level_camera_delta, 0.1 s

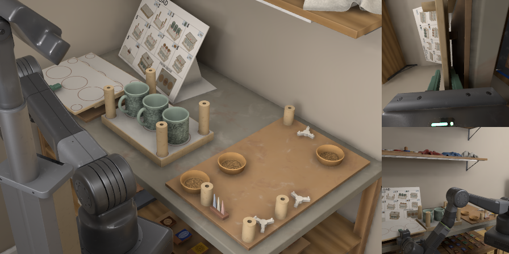R -458 1087 1728, 72 0 69, 0 100 0, 24. Base. Camera 1142, 0 58 81, 100 -1 0

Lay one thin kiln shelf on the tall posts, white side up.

R513501511 B500500500
